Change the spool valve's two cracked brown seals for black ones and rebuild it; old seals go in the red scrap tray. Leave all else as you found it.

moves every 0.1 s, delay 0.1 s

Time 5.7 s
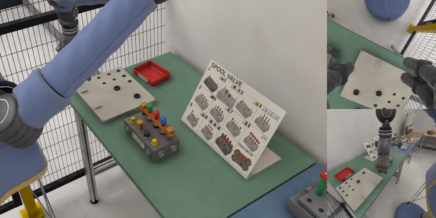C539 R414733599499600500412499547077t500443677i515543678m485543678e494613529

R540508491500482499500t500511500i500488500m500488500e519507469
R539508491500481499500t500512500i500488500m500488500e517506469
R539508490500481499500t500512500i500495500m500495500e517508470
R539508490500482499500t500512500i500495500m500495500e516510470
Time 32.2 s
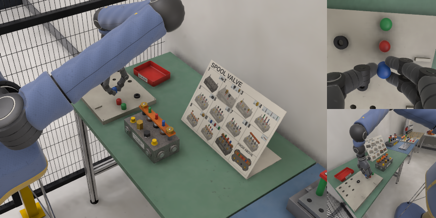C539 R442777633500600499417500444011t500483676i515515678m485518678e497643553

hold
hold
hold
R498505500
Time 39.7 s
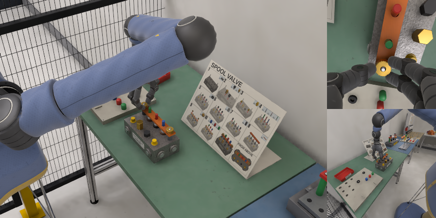C539 R478765592500600500426500433017t500480676i515520677m485518677e517637501

Rt500513495i500489496m500491497
Rt500504499i500496499m500497499
Rt500499500i500501500m500501500
Rt500498500i500502500m500502500
Ri500502500m500502500
hold
R498499500t500497500i500504500m500503500
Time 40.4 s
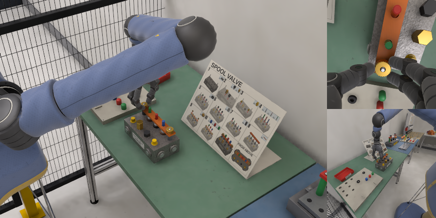C539 R478765592500600500426500433022t500477676i515522678m485521678e517637500

R493498496t500493500i500506500m500507500e500498497
R487497493t500493500m500508500
R480497497t500495500m500505500
R475498503
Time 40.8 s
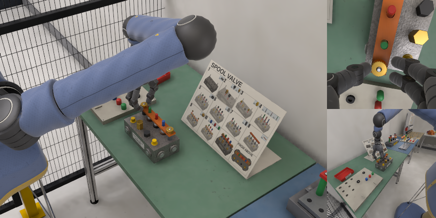C539 R475764590501600500426500433039t500466677i515527678m485528678e516635501

R474499499t500505499
R478500489t500507499
R490500480t500508499e504501484
R504499475t500508499e506502474
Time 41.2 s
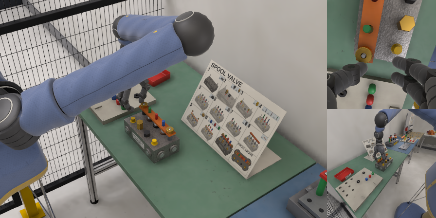C539 R466764588501600500426501433040t500466677i515528678m485529678e516635501

R518500477t500505499e507504471
R525500486
R524500501t500496501
R517499513
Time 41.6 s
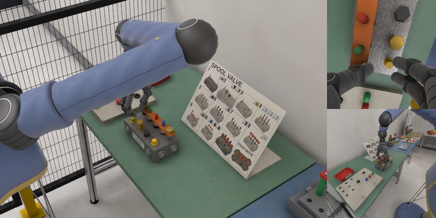C539 R474764581500600500426500433032t500474676i515528678m485529678e518636492

R504498521t500495501
R491499524
R479499521t500496501e496498524
R472500512e496498520
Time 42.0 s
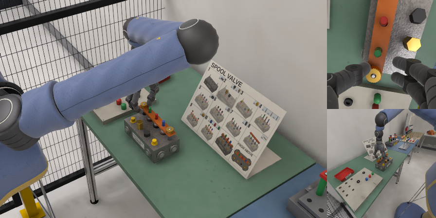C539 R476764589500600500425500433040t500466677i515528678m485529678e517635501

R473499499t500505499e498500509
R478499488t500507499e501501497
R491499479t500508499e505502483
R504499475t500508499e508504473
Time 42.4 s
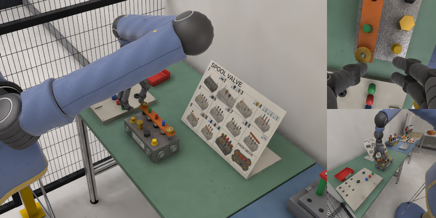C539 R466764588501600500426501433039t500467677i515528678m485529678e516634501

R518500477e507505472
R525500486e506505474
R524500500t500496501e504505487
R517498512t500496501e501503501
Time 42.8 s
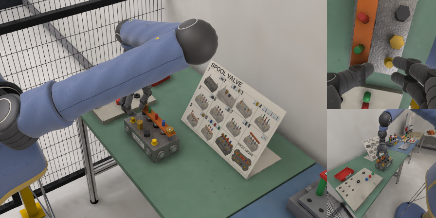C539 R474764581500600500426500433031t500475676i515528678m485529678e518636492

R504498521t500496501e499501514
R491498524t500496501e497500522
R479499521t500497501e497500524
R472500512e497500520
